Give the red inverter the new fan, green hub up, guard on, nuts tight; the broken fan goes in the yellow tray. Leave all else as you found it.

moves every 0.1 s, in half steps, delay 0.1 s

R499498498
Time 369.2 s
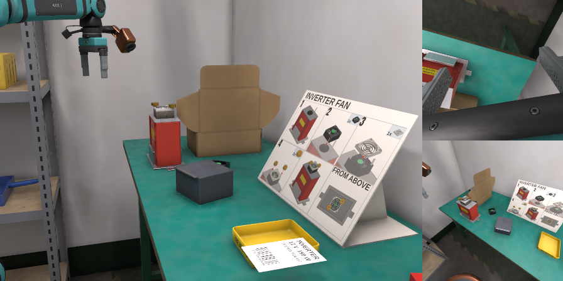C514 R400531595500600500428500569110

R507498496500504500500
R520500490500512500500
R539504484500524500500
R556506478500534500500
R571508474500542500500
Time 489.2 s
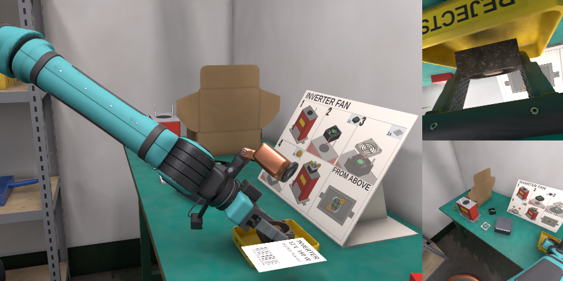C514 R534593429577563512484500599059

R496526501
hold
R498506501
hold
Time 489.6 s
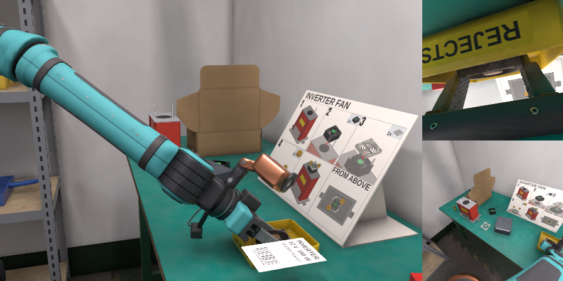C514 R534598429577563512484500599059

hold
R497500499500500500512
hold
hold
hold
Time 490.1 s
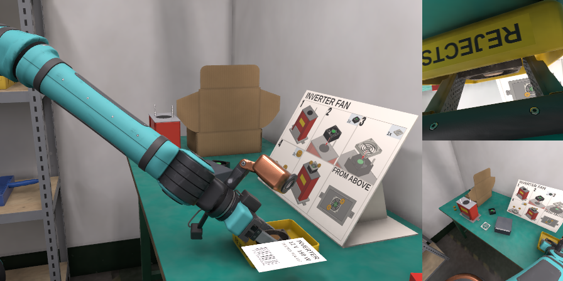C514 R534598429576563512484500599071

R498496501
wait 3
R491474499
R484448501
R472416511501496502500
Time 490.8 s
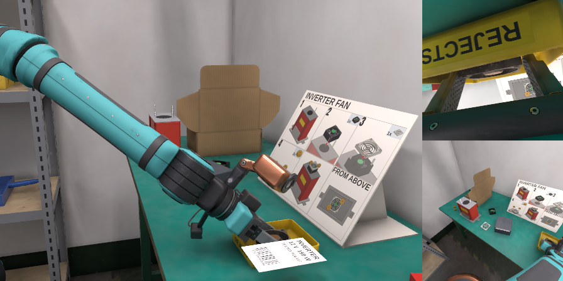C514 R534597429576563512484500599071

R465396530499490504505
R460400565499482509500
R456418600497474511503
R456438629497468516500
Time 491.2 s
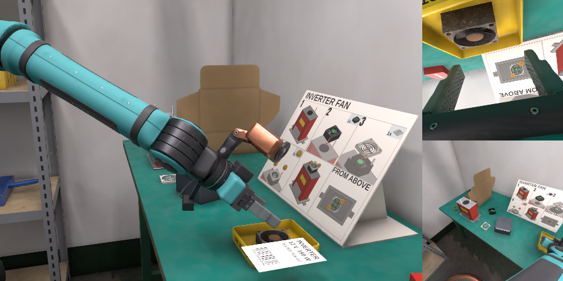C514 R529583434574565516479500598079

R457450643495464516503
R457462650495462516500
R458468654495462516503
R458474655493462517500
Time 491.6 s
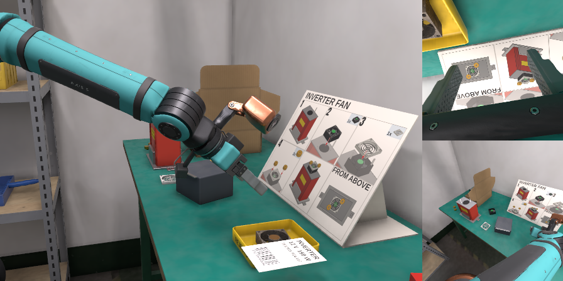C514 R523576456564572527461500592085

R458478655493462517500
R458482655492462515500
R458484655492462515504
R459486657492462513500
